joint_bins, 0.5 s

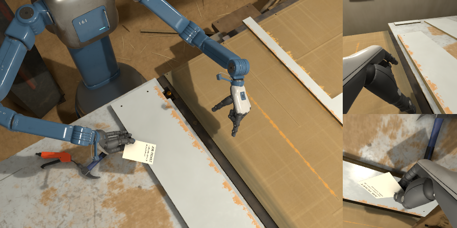R joints 79 53 -90 100 -76 55 -33, 753 -133 157, 24 92 -32, -17 -28 -94, 0, tips 22 57 176, 30 74 177, 6 75 177, -18 72 173, -39 74 155. L joints 43 28 -11 77 55 -75 17, 911 311 160, 0 -54 -84, -100 0 1, 99, tips 22 15 175, 21 -148 176, 8 -62 106, -14 -57 94, -30 -55 85. Torso joints 380. Camera 1475 -268 1768, -41 21 -89, 53 85 -5

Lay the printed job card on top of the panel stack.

138 82 122 84 125 135 139 0 128 128 128 128 128 128 128 128 128 128 128 128 128 128 128 128 128 128 129 128 127 129 185 128 128 128 128 128 128 128 128 128 128 128 128 128 128 128 126
